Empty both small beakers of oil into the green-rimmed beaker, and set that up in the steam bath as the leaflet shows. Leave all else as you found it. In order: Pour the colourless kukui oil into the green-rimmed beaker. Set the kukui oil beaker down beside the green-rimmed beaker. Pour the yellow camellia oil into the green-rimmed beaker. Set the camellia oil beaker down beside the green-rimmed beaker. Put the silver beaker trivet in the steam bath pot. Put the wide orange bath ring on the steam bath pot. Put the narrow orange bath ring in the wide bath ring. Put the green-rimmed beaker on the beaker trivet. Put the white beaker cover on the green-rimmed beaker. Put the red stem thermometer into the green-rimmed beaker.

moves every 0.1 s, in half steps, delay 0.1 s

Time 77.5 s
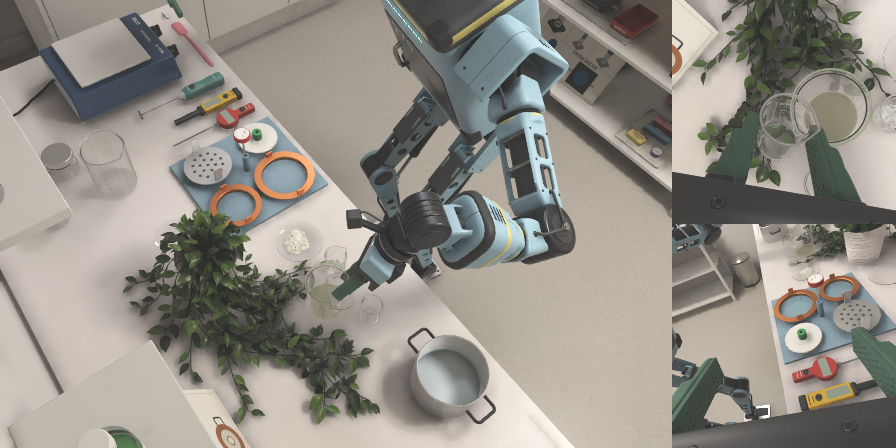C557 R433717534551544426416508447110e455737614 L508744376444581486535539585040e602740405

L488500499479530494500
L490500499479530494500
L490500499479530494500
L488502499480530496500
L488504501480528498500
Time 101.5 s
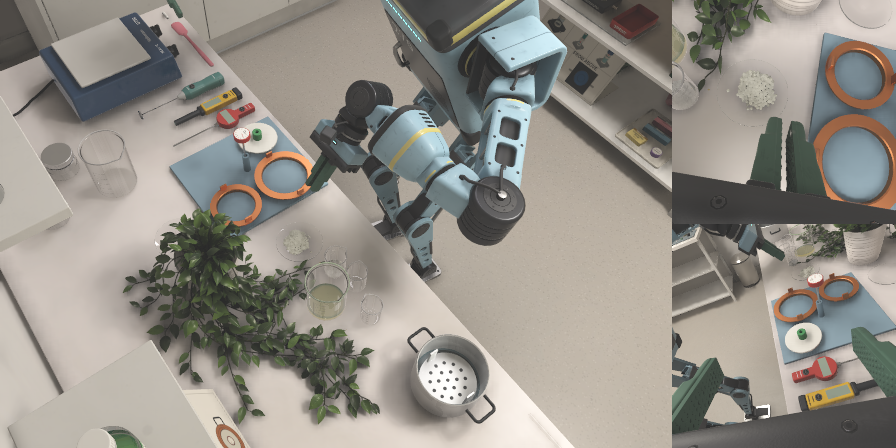C557 R433717534551544426416508447110e455737614 L492753440451579462439501579006e572719403

L448516593495500508500e388514550
L448516593495500508500e393510559
L450516591495500508500e401486565
L452516590495502508500e408456572
L457514578495502506500e424446569
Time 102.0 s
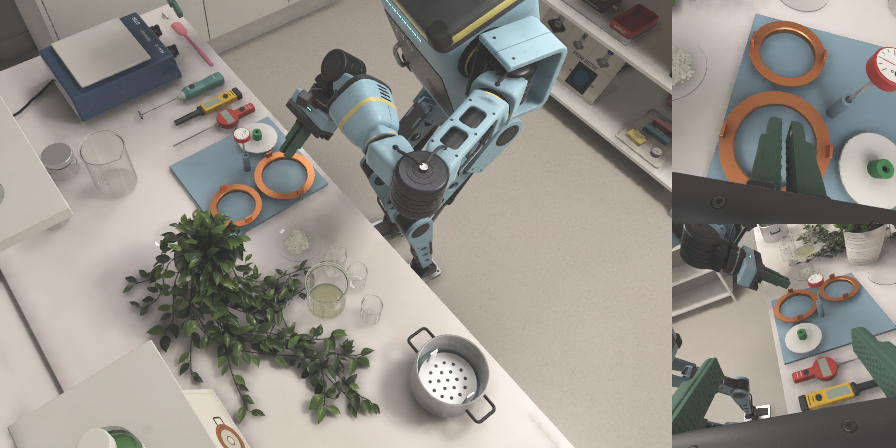C557 R433717534551544426416508447110e455737614 L477758465445572458439500579006e542720417

L465510563495500506500e441466559
L478506542e462492543
L490502519
hold
hold
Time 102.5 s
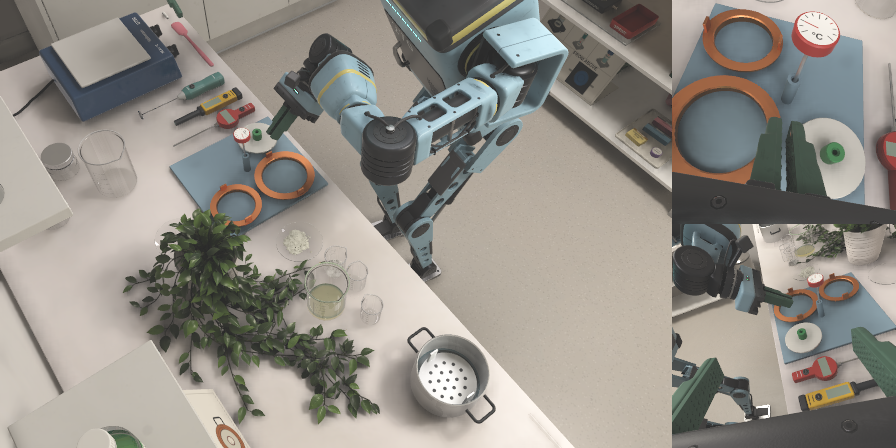C557 R433717534551544426416508447110e455737614 L470760477443569455439501579006e528713430

hold
L496514498500500500510
L492530495
L489540493502500500500
L487544491
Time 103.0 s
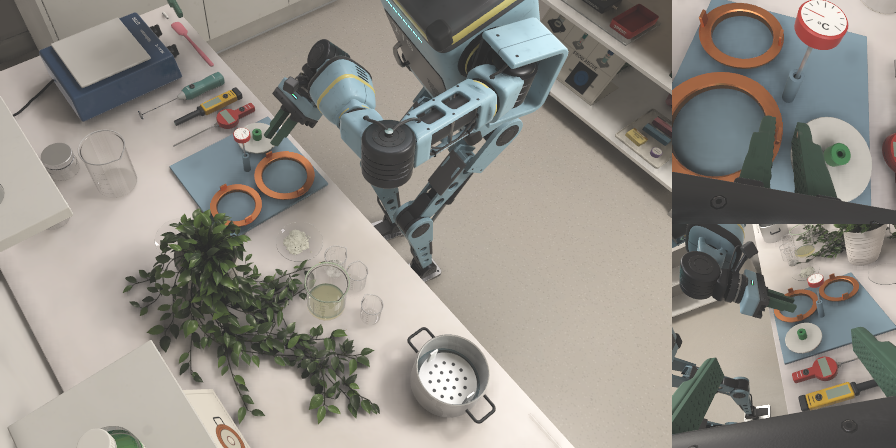C557 R433717534551544426416508447110e455737614 L469764477443569456439500579016e528715430

L487540493
L492532495
L494522495
L496516494
L498508498
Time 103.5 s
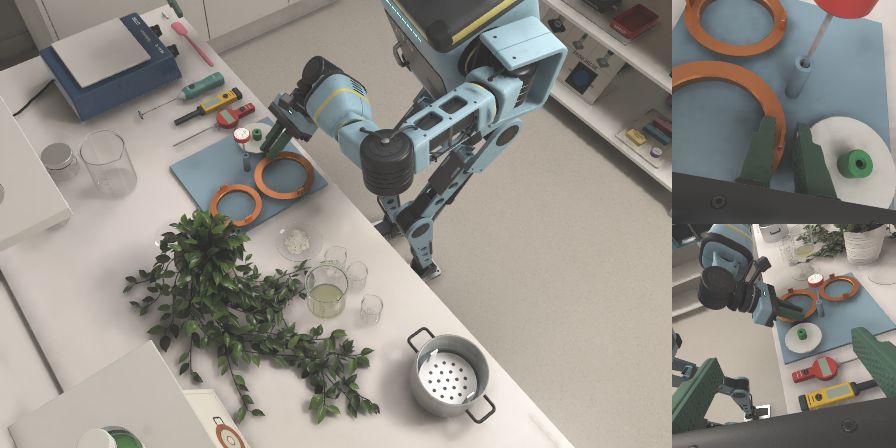C557 R433717534551544426416508447110e455737614 L466773475443569456439500579016e528720430

hold
hold
L500500500500500500484
hold
hold
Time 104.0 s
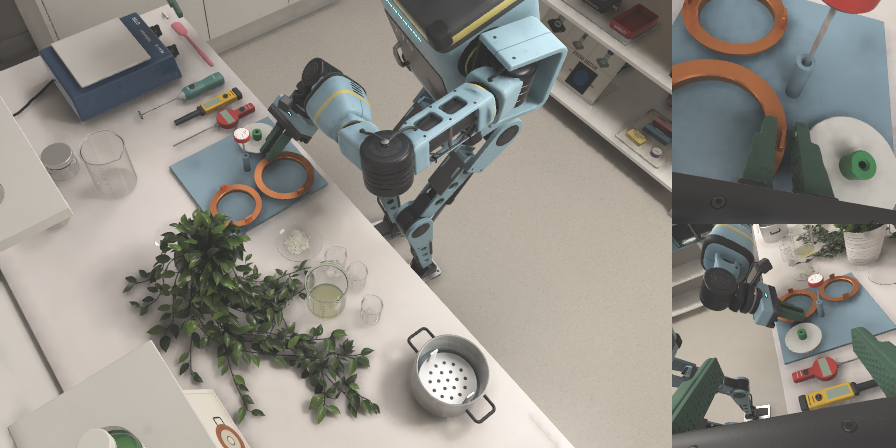C557 R433717534551544426416508447110e455737614 L466773475443569456439500579006e529721430

hold
L500492500
L502478498
L505464490e509472487
L512454475e522466474
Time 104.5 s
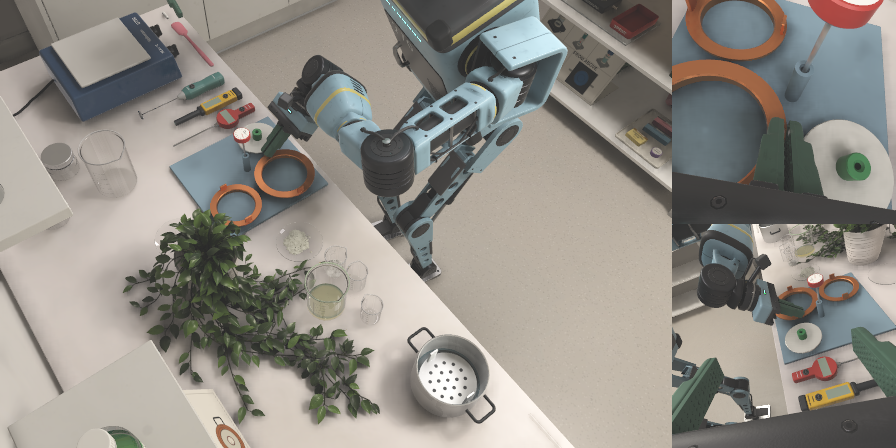C557 R433717534551544426416508447110e455737614 L466770474443569456439500579003e529720429

L520450456e537466463
L529450435e557468445
L535454421e571472442
L539456416e583476439
L539458412e593480440
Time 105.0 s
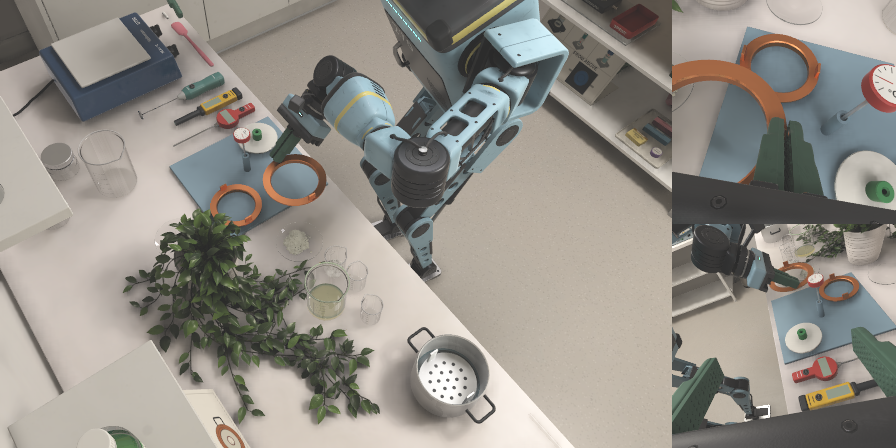C557 R433716534551544426416508447110e455737614 L474757458442569456439500579003e541711418

L542470410e598486447
L542470408e604490453
L544476408e607500461
L548480408e612502468
L550484407e614506476
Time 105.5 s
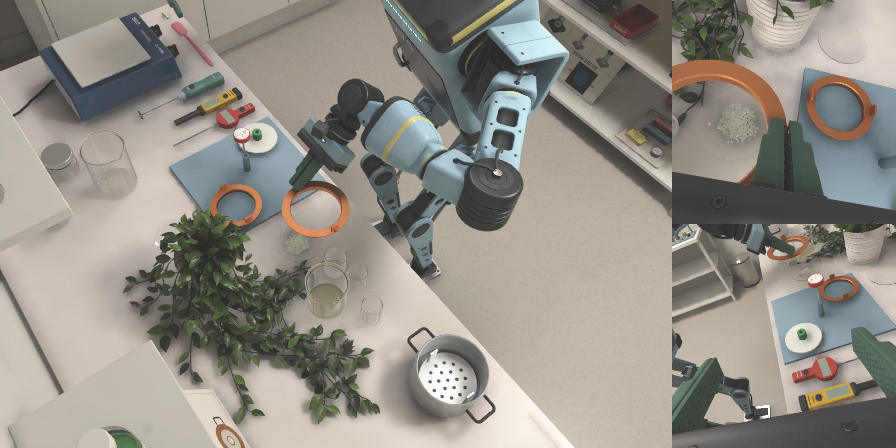C557 R433717534551544426416508447110e455737614 L486749434443569456439500580003e569708404

L555488411e611514486
L559490415e612514494
L563494416498498500500e616516500
L565494418e609520511
L567496418e608522517
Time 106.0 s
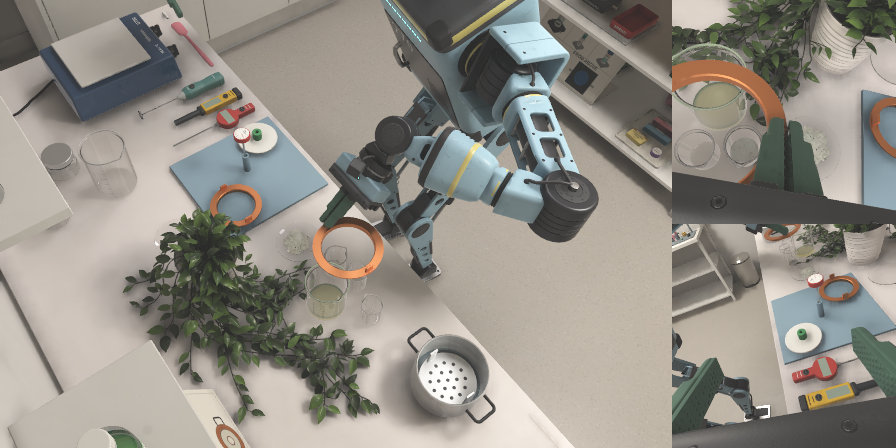C557 R433717534551544426416508447110e455737614 L502747410443569456439500579003e601712402

L569498420
L572500422
L574504423
L574506425
L576508425500498500500e574520540
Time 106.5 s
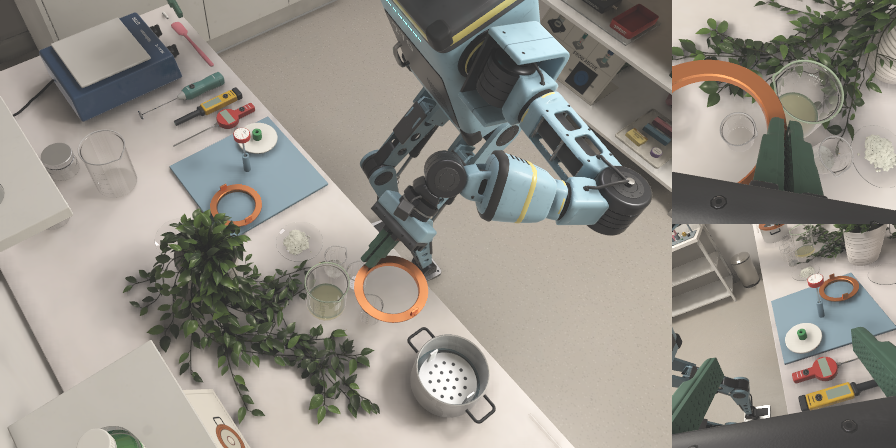C557 R433717534551544426416508447110e455737614 L522747389443569456439500579003e628717409

L578510427e568522540
L578510429e560518541
L578508431e552514540
L576510431e541514535
L567510440e530512527
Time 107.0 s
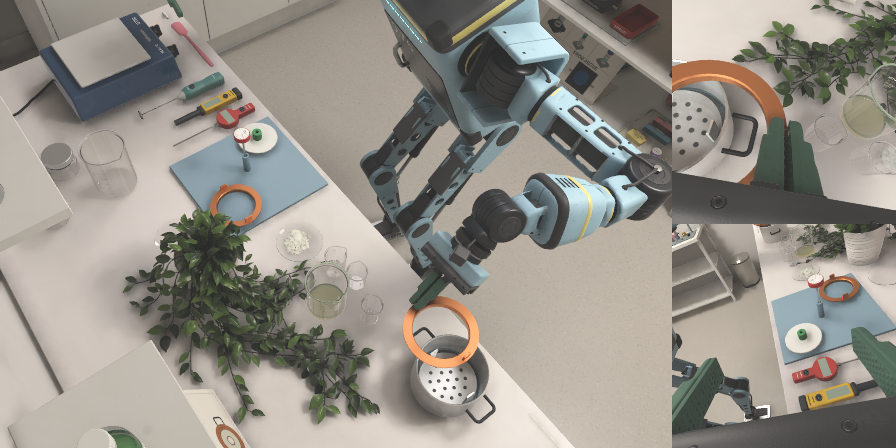C557 R433717534551544426416508447110e455737614 L544750369443569456438500579003e646722421

L556508451
L537504469
L515502487
hold
hold
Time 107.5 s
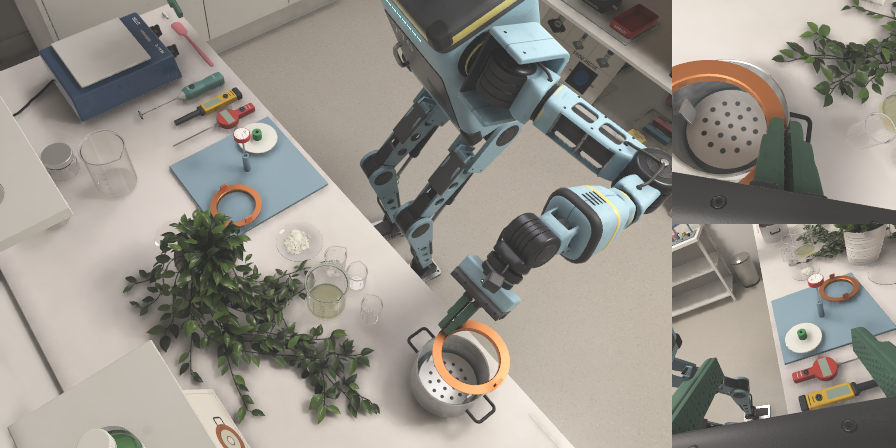C557 R433717534551544426416508447110e455737614 L555752360443569455438500579003e651724426

hold
L490502495
L479506490
L473510488
L473512486
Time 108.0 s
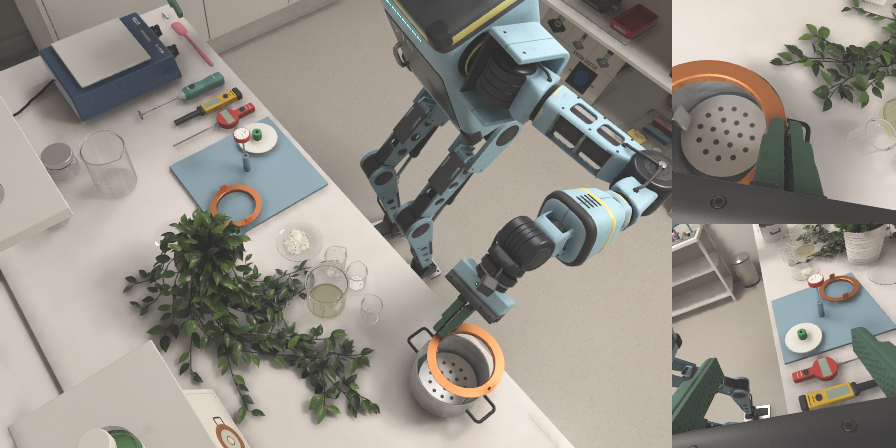C557 R433717534551544426416508447110e455737614 L552753359443569456438500579003e649723424

L479512490
L488514495
L496514498
L500514500
L500514500
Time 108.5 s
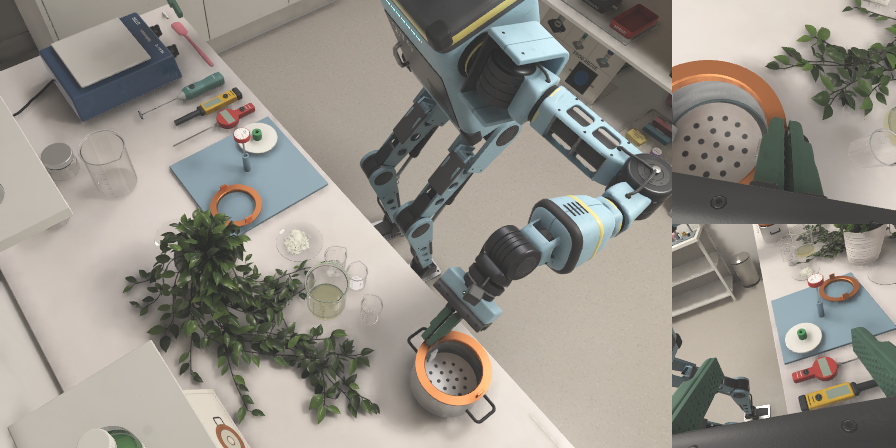C557 R433717534551544426416508447110e455737614 L548756357443569455438500579003e645722421

L500512500
hold
hold
hold
L500498500500500502515
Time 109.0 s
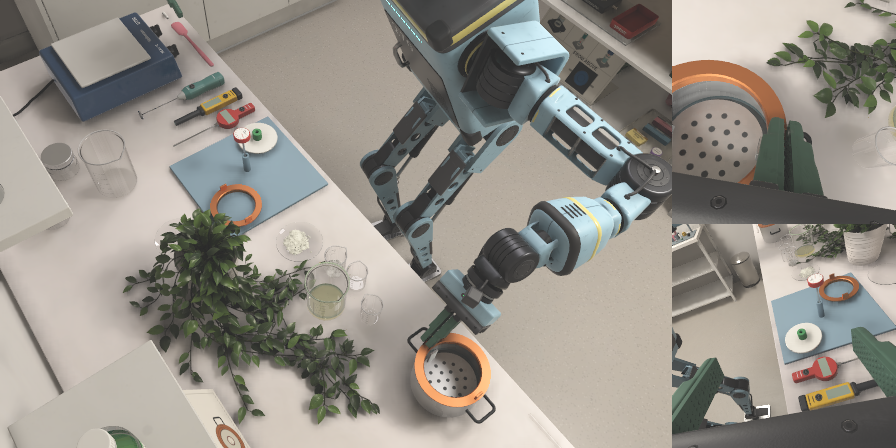C557 R433717534551544426416508447110e455737614 L548758357443569455438500579003e645722421

L500496500
L502488502
L501476506
L493464515e500504498
L482458524e492502495
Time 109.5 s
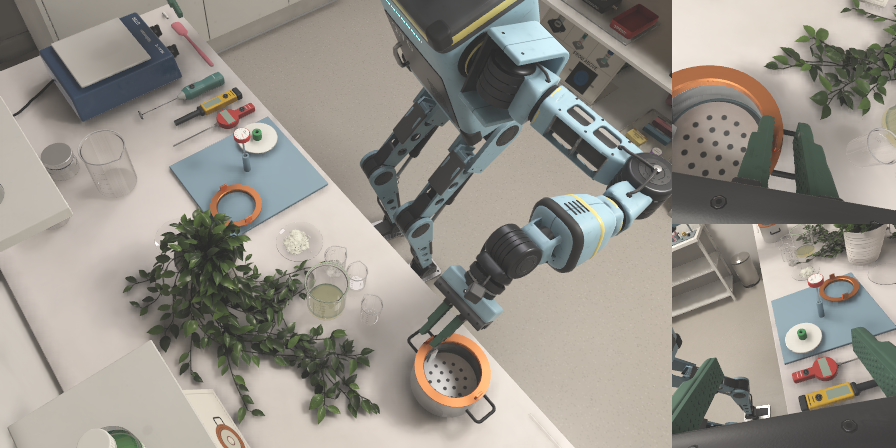C557 R433717534551544426416508447110e455737614 L548755358443569455438499579018e646722421

L463460537e483498485
L448466549e474492480
L435478558e464490473
L429484562e457486470
L427494564e449484466
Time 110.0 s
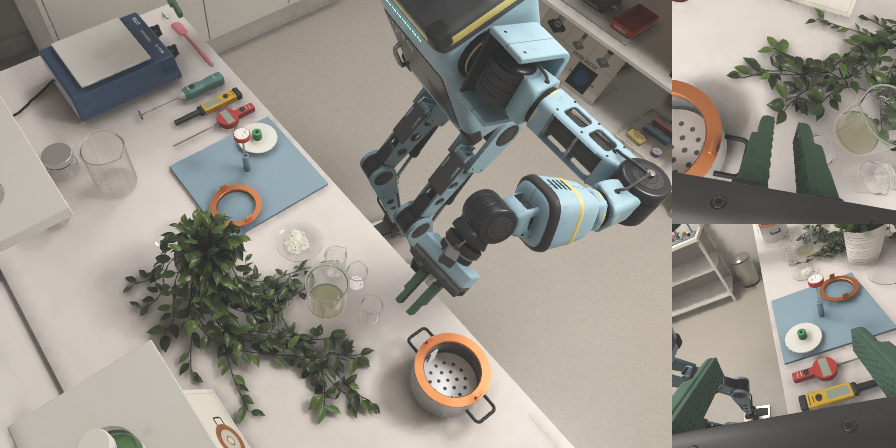C557 R433717534551544426416508447110e455737614 L535746370443569455438500579018e640721417

L425500565e443484469
L425504565
L423504567
L425504567
L427506566500500502500
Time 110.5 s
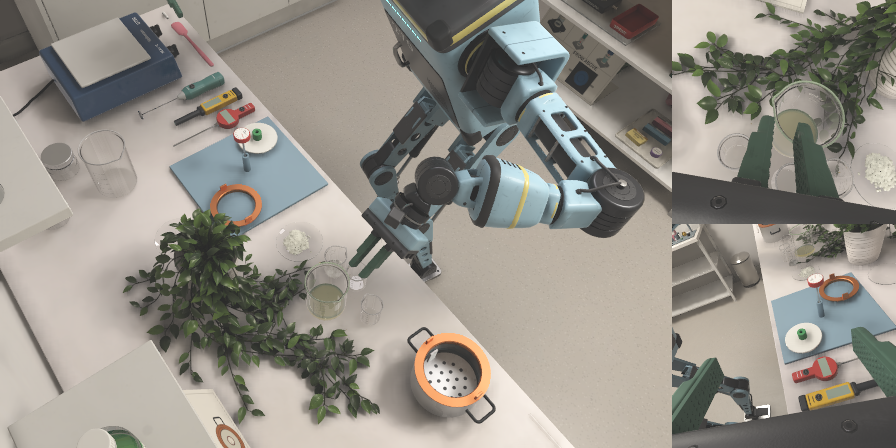C557 R433717534551544426416508447110e455737614 L514746388443568455438500578018e624716408

L427510566
L429512566498500500500e404482482
L429514566e401480488
L427514566e397482495
L427520566
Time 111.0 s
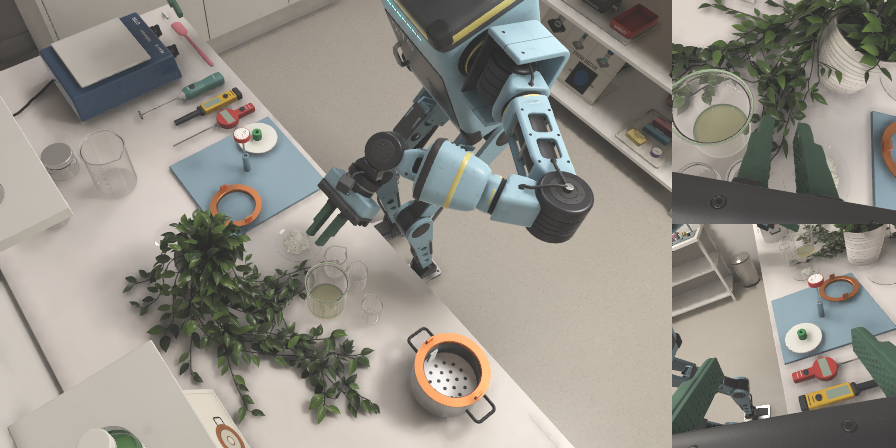C557 R433717534551544426416508447110e455737614 L493749406442568454438500578018e599712401

L429520566500500502500
L427520566
L427520564e399498521
L431522562
L435518558
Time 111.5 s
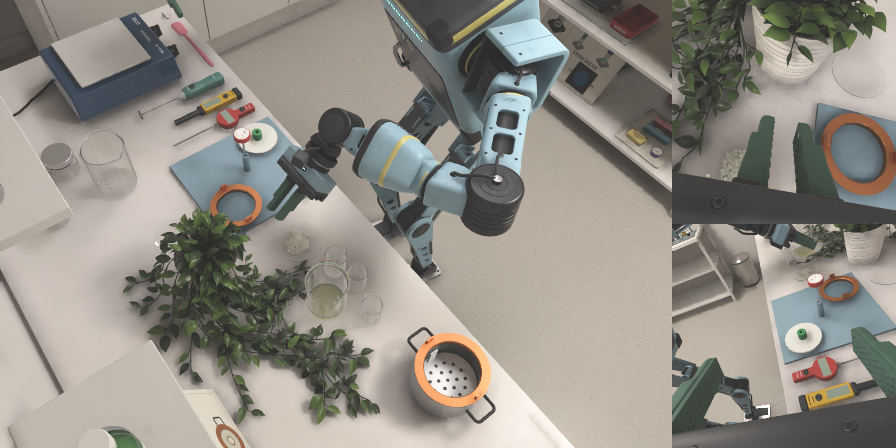C557 R433717534551544426416508447110e455737614 L473754423442567454438499578018e571711404

L444516549
L457512538
L478508520
L495502506
L500500500
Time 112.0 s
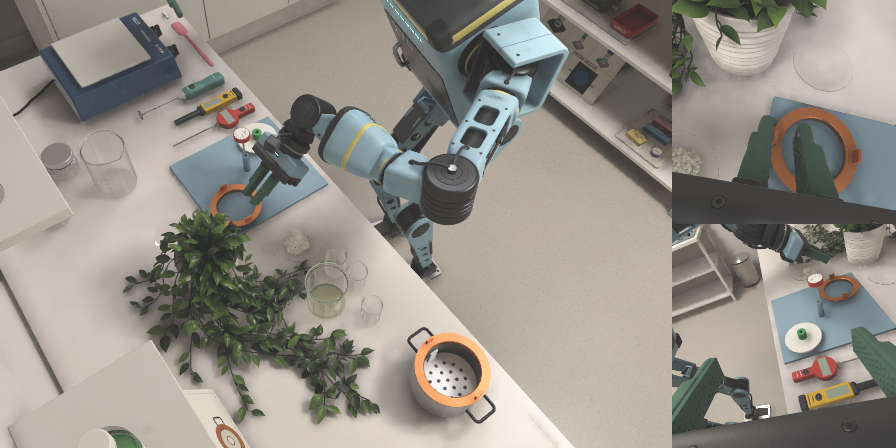C557 R433717534551544426416508447110e455737614 L462758433442567454438499578018e554713410

hold
L500504498498500500497
L498516496
L494532495e494510503
L491544493e494514503
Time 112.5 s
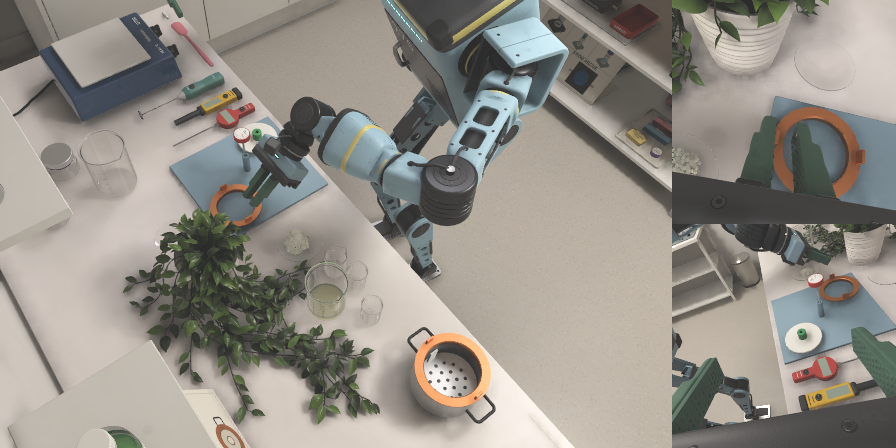C557 R433717534551544426416508447110e455737614 L461760432442567454438500578015e553714410

L489550491500502500500
L489546493
L491538493
L494528495
L494518497
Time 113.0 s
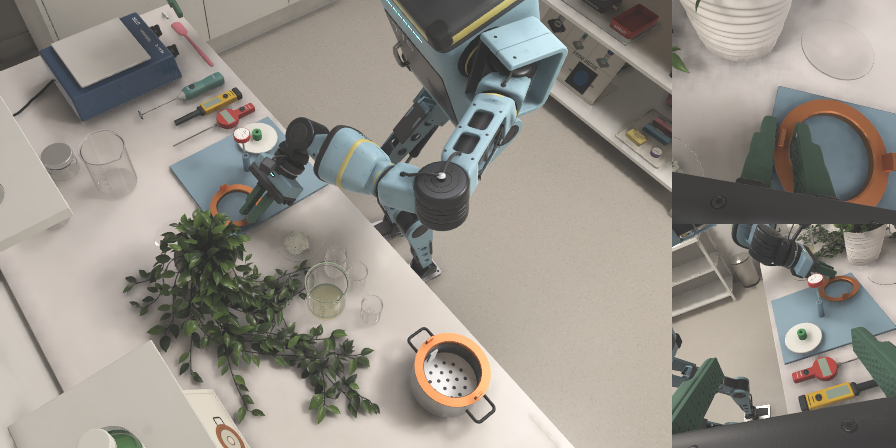C557 R433717534551544426416508447110e455737614 L459772430442567454438500579015e552719411

hold
hold
hold
L500500498500500500485
hold
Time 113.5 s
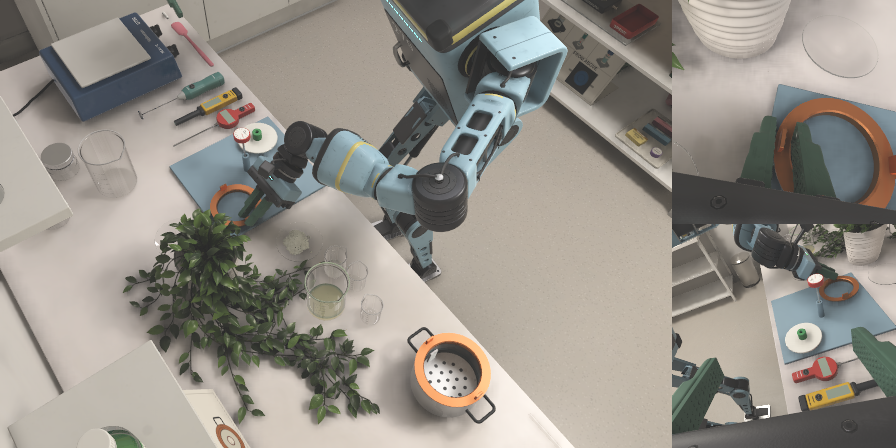C557 R433717534551544426416508447110e455737614 L458773430441567454438500579015e552721411

hold
hold
L502492500
L502480500
L510462495
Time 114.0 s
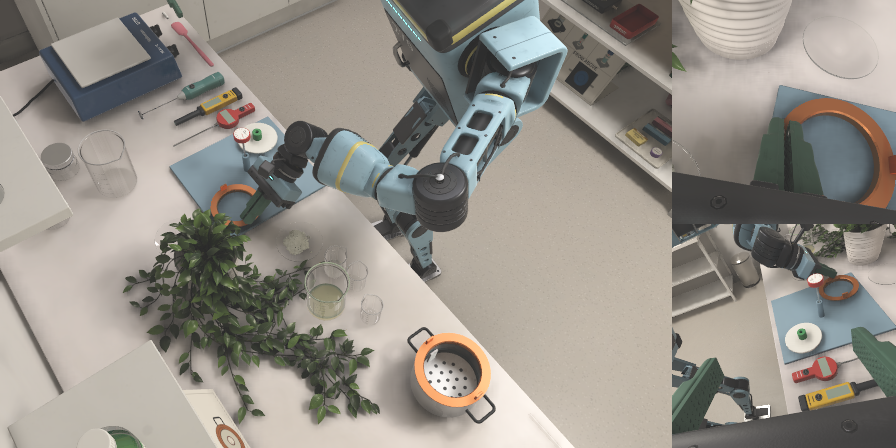C557 R433717534551544426416508447110e455737614 L458772430442567454438500579003e552720411

L523452488500502500500e527470486
L538444479500504500500e548466476
L554444469500506500500e570472470
L565444462500506500500e586476469
L571442458500506500500e596474472
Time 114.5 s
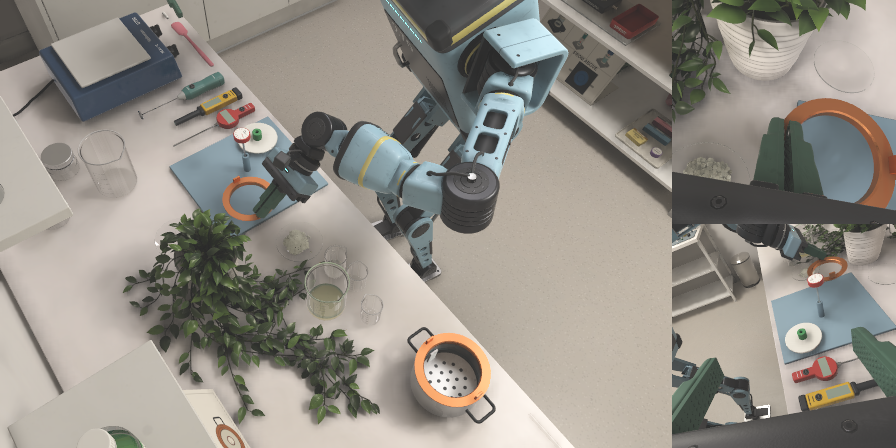C557 R433717534551544426416508447110e455737614 L468759424440567456441500581003e562714406

L574446453500506500500
L574450449500508500500
L574460446500508500500
L573466440500508500500
L572474432500508500500
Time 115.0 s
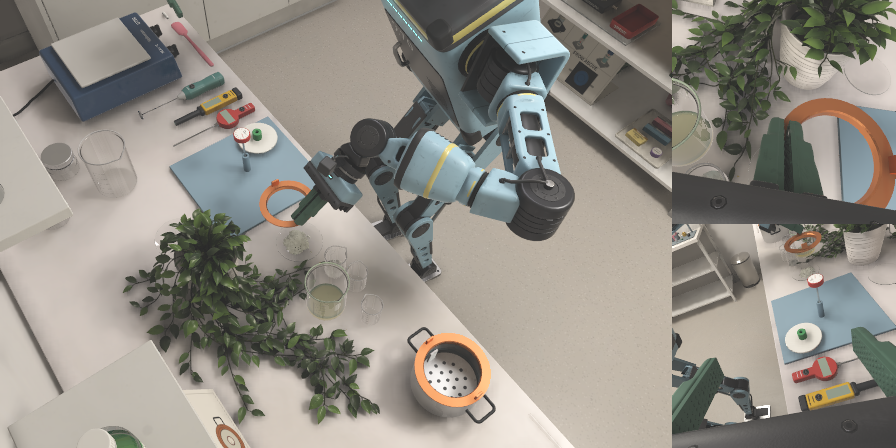C557 R433717534551544426416508447110e455737614 L489746411437567460447500585003e591710401

L570482428500508502500
L570488428500506502500
L570492424500506500500
L570496424500508500500
L568498424500508500500
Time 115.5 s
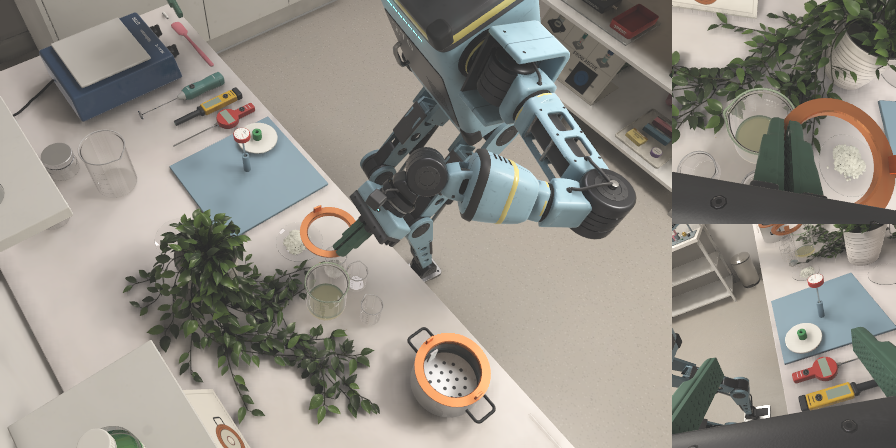C557 R433717534551544426416508447110e455737614 L509742392434567465453500588003e619715406

L570500422500508500500e563520529
L570502422500508500500e555522527
Re500504498 L568502424500508500500e544520524
L568504424500508500500e536512523
L568510424500508500500e528510518
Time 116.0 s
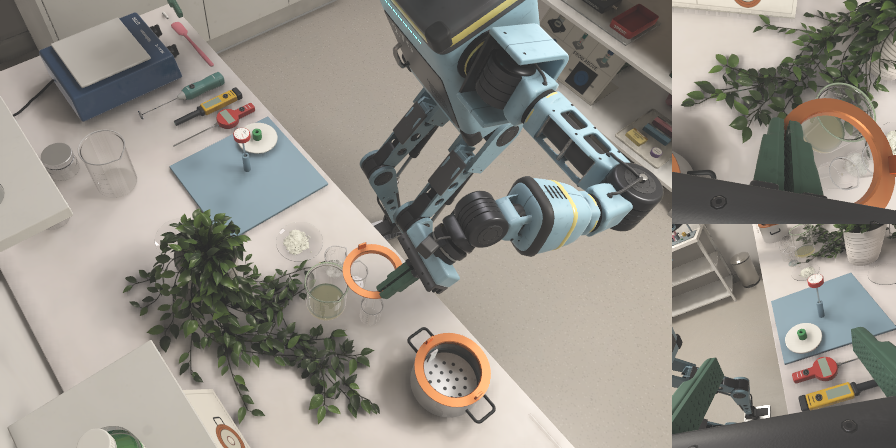C557 R433716534551544426416508447110e455738614 L528742371431567471460500592003e635720414

L568512422498508500500e519510514
L566512424498508500500e513508509
L566514424500508500500e504504504
L564516424500508500500e496506498
L562516424498506500500
